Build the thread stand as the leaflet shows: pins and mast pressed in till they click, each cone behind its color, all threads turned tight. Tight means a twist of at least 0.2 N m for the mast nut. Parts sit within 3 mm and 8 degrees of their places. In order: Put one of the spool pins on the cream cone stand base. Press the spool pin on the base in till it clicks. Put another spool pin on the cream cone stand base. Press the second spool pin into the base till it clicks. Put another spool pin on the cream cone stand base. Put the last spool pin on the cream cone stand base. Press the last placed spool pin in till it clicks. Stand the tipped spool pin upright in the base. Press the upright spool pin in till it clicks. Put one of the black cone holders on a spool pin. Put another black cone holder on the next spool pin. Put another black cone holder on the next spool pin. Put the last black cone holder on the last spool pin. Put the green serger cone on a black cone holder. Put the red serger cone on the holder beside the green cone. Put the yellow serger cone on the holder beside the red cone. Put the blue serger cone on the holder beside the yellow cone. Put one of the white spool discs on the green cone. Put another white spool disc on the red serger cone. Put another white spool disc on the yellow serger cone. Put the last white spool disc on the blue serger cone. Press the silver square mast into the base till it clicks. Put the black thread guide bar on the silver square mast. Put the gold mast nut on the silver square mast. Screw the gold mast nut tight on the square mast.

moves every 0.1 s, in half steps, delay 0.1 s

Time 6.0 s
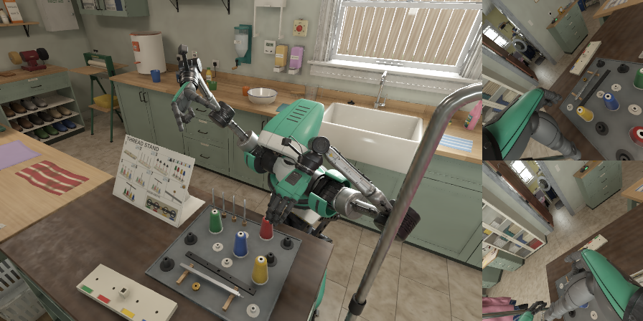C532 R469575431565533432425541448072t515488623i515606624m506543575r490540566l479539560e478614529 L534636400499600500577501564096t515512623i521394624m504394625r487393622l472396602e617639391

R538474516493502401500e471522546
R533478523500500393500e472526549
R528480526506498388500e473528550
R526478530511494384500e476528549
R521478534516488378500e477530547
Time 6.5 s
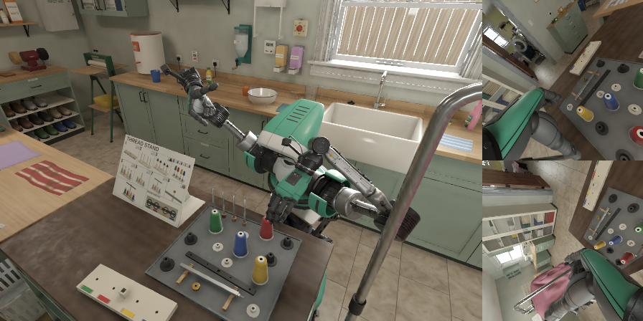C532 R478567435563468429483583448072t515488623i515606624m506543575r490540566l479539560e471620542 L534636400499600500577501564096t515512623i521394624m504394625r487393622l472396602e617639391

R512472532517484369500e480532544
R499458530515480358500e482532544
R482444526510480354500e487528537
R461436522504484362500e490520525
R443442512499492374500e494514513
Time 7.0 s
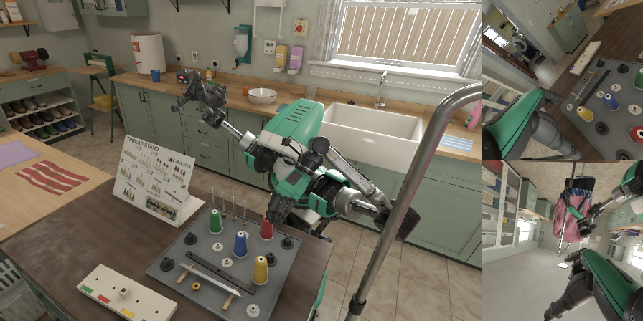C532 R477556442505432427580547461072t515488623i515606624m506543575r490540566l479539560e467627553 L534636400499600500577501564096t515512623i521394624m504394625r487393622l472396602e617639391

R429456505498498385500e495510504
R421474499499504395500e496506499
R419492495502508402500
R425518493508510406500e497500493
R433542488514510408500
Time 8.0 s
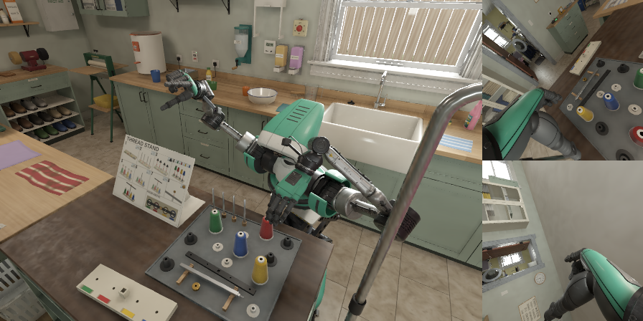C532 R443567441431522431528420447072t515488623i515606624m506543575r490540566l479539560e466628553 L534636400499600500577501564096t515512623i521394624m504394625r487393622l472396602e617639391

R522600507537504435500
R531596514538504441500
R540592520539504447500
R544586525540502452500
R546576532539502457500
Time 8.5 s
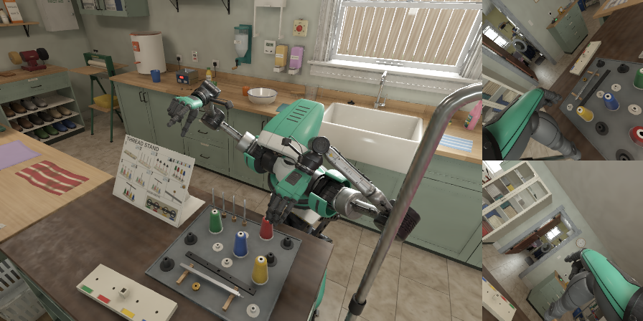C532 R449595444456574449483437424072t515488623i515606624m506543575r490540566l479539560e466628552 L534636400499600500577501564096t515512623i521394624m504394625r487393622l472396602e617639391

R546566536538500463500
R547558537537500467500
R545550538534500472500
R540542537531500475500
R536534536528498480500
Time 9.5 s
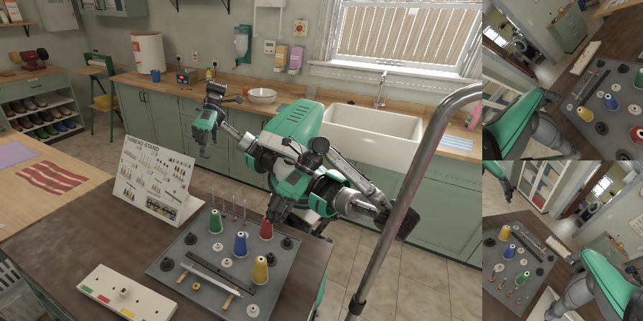C532 R471620463498600496466495406072t515488623i515606624m506543575r490540566l479539560e466627551 L534636400499600500577501564096t515512623i521394624m504394625r487393622l472396602e617639391

R505502506504498498500
hold
R500500500
hold
hold
R500524500t500505501i500495501
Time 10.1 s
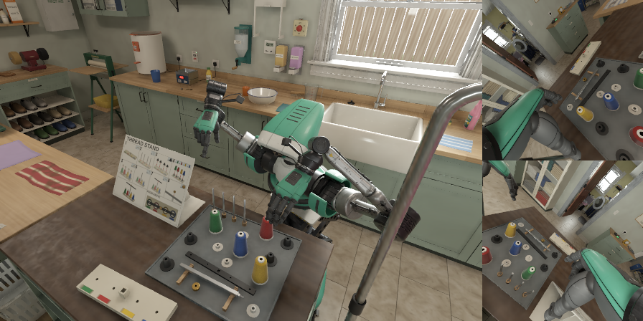C532 R472621464500600500466500406072t515488623i515606624m506543575r490540566l479539560e466627551 L534636400499600500577501564096t515512623i521394624m504394625r487393622l472396602e617639391

R500552500t500511502i500490502
R499584502t500511501i500488501
R499600502500502500500t500513500i500487500
R500610500t500510500i500489500
R500606500t500511500i500488500
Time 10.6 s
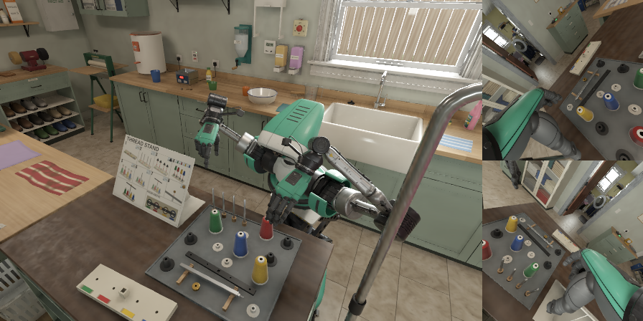C532 R472636464500600500466500406051t515501625i516591625m506543575r490540566l479539560e463635556 L534636400499600500577501564096t515512623i521394624m504394625r487393622l472396602e617639391

R500586500t500512500i500487500
R502560501t500511500i500488500e498520521
R503532499t500510500i500488500
Rt500509500i500488500
Rt500509500i500495500
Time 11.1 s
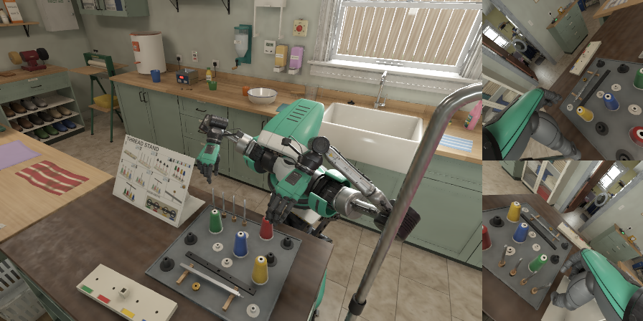C532 R472655464500600500466500406025t515518625i516573626m506543575r490540566l479539560e461643563 L534636400499600500577501564096t515512623i521394624m504394625r487393622l472396602e617639391

Ri500498500
Rt501508498i501490498m500500499r500500499l500500499
Rt500501500i500497500m500501500l500500499
Rt500504499i500496499
R499498502t500514496i501489496m500500498r500500498l500500499
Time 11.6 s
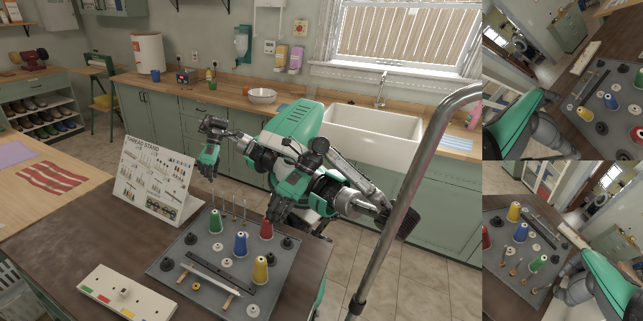C532 R472656464500600500466500406008t516529624i516561625m506543574r490540566l479539559e461643563 L534636400499600500577501564096t515512623i521394624m504394625r487393622l472396602e617639391

R499498502t499500500i499500500m500499500r500500501l500500501
Rt500505499i500495499m500500499r500500499l500500499
Rt500493502i499509502m500500501r500500501l500500501
hold
R498510499
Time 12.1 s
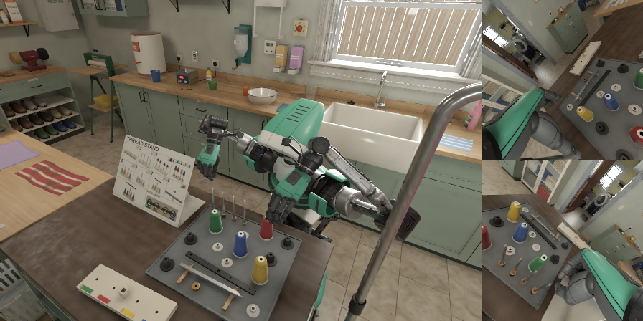C532 R472655464500600500466500406002t515534623i516557624m506544573r490540565l478539559e461643563 L534636400499600500577501564096t515512623i521394624m504394625r487393622l472396602e617639391

R497532498i499503501
R495552497l501500500
R497562498
R500556500
R502544501
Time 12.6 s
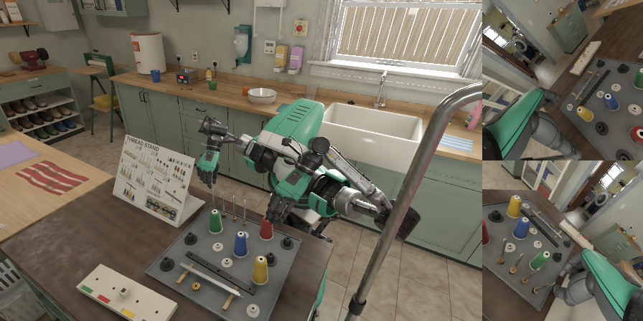C532 R471665464500600500466500406010t515529624i515565626m506544574r490540566l479539559e460647564 L534636400499600500577501564096t515512623i521394624m504394625r487393622l472396602e617639391

R502528501
R500514500
hold
hold
hold
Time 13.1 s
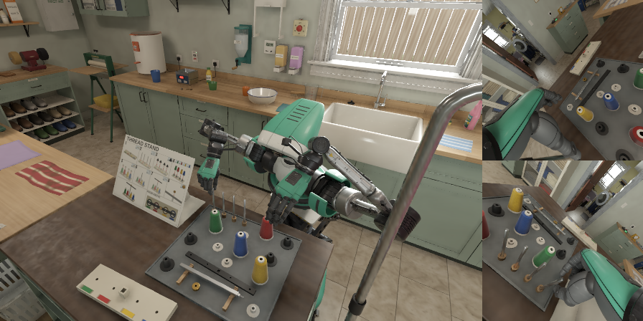C532 R471671464500600500466500406010t515529624i515565626m506544574r490540566l479539559e459650566 L534636400499600500577501564096t515512623i521394624m504394625r487393622l472396602e617639391

Rt500504500i501494500
hold
Ri501494500
Rt499503500i500494500
Rt499503500i500495500
Ri501494500
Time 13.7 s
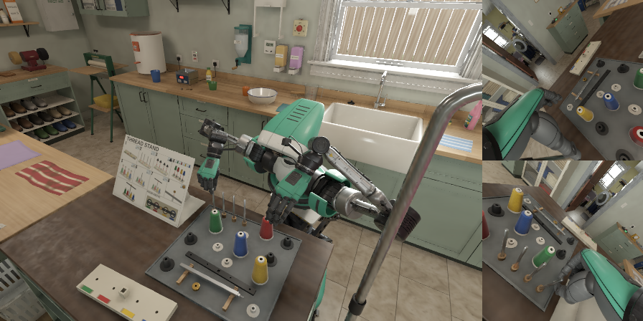C532 R471671464500600500466500406001t515534624i516557626m506543574r490540566l479539559e459649566 L534636400499600500577501564096t515512623i521394624m504394625r487393622l472396602e617639391

Rt500504500i501495499
Rt501503499i501495498
Rt501508498i501492497m500500497r500500498l500500498
Rt501508497i501492497r500500497
Rt501509497i501491497m500500497l501500497
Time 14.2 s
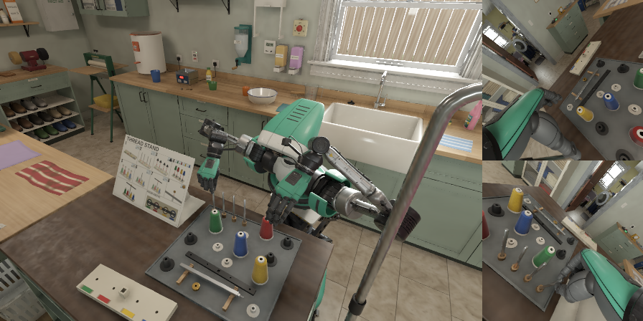C532 R471671464500600500466500406000t515535624i516554626m506543573r490540566l479539559e459649566 L534636400499600500577501564096t515512623i521394624m504394625r487393622l472396602e617639391

Rm500500497r500500497
Rm500500497r500500497l501501498
Rm500500497r500500497l500500498
hold
Rm500500498r500500498l501499499
hold
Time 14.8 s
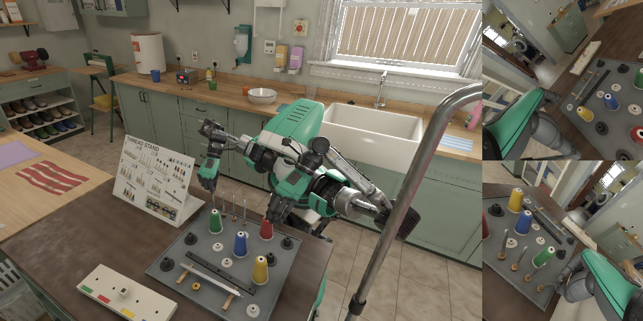C532 R471671464500600500466500406000t515535624i516554626m506544567r490540560l479539554e459650566 L534636400499600500577501564096t515512623i521394624m504394625r487393622l472396602e617639391

Rl501499500
Rl501499500
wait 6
R502480501
R502460501
R502442501e505474486
R500434500e506470485
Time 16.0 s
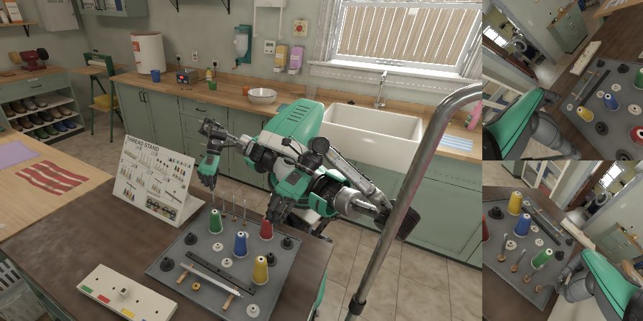C532 R471666464500600500466500406000t515535624i516554626m506544566r490539559l480538554e460648565 L534636400499600500577501564096t515512623i521394624m504394625r487393622l472396602e617639391

R500442500e506472485
R500454500
R502476501
hold
hold
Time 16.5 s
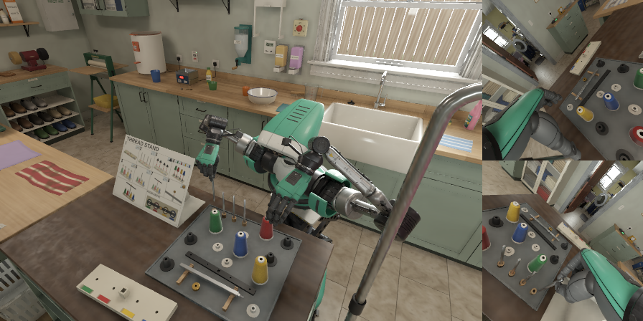C532 R471655464500600500466500406000t515536624i516554626m506544566r490539559l480538554e461643562 L534636400499600500577501564096t515512623i521394624m504394625r487393622l472396602e617639391

hold
hold
R500498500
R499492502 L502494501
R501484503e496496492 L502486501e495494497
R503476502e496492492 L503476502e493486495
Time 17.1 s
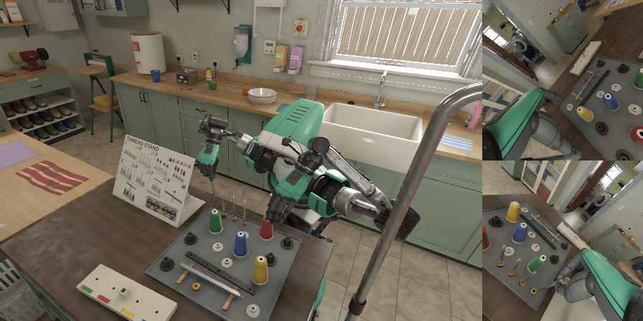C532 R471655464500600500466500406000t515536624i516554626m506544566r490539559l480538554e461643562 L534636400499600500577501564096t515512623i521394624m504394625r487393622l472396602e617639391

R503468502e499480494 L502466504499500502500e497476498
R503464502e502472497 L504462505e497470501
R502454501499500502500e503466495 L503456502e498462503
R502450501e505462493 L502450501e495458504
R500446500e505460493 L500446500e495456504
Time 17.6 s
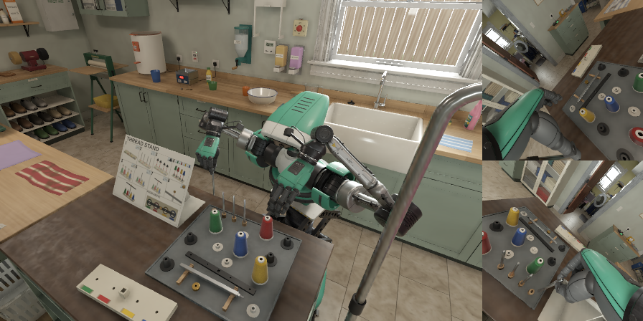C532 R472646465499600500466499406000t515536624i516554626m506544566r490539559l480538554e460637561 L535627401498600500577501564096t515512623i521394624m504394625r487393622l472396602e616632391

R500446500e506458495 L500448500e497454505
R500452500e508456498 L500454500e501456506
R502458501e509458501 L502458501e503458507
R500462500e507462500 L500460500e504462505
R500456500e507462497 L500456500e501458506
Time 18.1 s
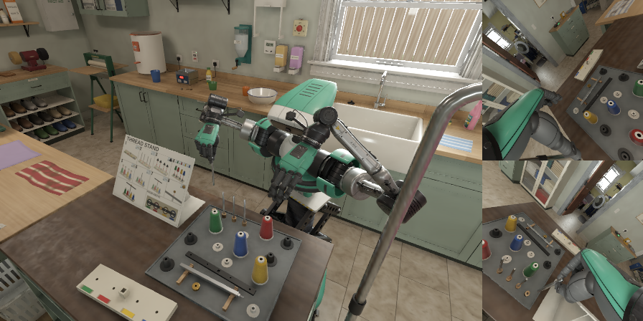C532 R472633465499600499466499406000t515536624i516554626m506544566r490539559l480538554e462626560 L535614401499600500577501564096t515512623i521394624m504394625r487393622l472396602e615621393

R500452500e508458498 L500452500e501456506
R500456500e507458500 L500456500e503458507
R500460500e507462500 L500460500e501462506
R500464500e506466499 L500466500e502466504
R500458500e506464499 L500460500e501462506
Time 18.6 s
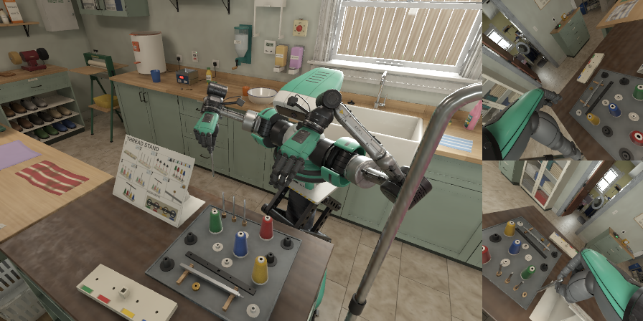C532 R472623465499600499466499406000t515536624i516554626m506544566r490539559l480538554e464616560 L535604400498600500577501564096t515512623i521394624m504394625r487393622l472396602e615610394

R500460500e506464499 L500462500e499462504
R500458500e506462499 L500458500e499462504
R500460500e506462499 L500460500e502462504
R500458500e506462499 L500458500e499460504
R500458500e506462499 L500460500e499460504
